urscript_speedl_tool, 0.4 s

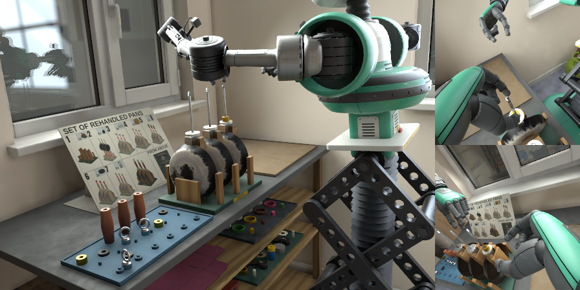R 187 107 1473, -50 47 -72, -82 0 57, 21, tips 14 22 125, 15 72 126, 6 43 74, -10 40 66, -22 39 59. L -5 115 1332, 32 92 -22, -68 6 -73, 21, tips 15 -22 124, 15 -73 126, 6 -43 74, -10 -40 66, -21 -39 60. Base. Camera 490, -1 25 97, 100 6 0

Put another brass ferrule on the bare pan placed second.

speedl(in_tool([0.000, 0.000, 0.000, 0.00, 0.00, 0.00]), a=5) # right
rq_move(199) # right
set_thumb([0.000, 0.000, 0.000]) # right
set_index([0.000, 0.000, 0.000]) # right
set_middle([0.000, 0.000, 0.000]) # right
set_ring([0.000, 0.000, 0.000]) # right
set_little([0.000, 0.000, 0.000]) # right
speedl(in_tool([0.062, 0.206, -0.051, 0.22, -0.06, -0.63]), a=5) # left
rq_move(199) # left
set_thumb([0.000, 0.000, 0.000]) # left
set_index([0.000, 0.000, 0.000]) # left
set_middle([0.000, 0.000, 0.000]) # left
set_ring([0.000, 0.000, 0.000]) # left
set_little([0.000, 0.000, 0.000]) # left
set_base([0.000, 0.000, 0.000])
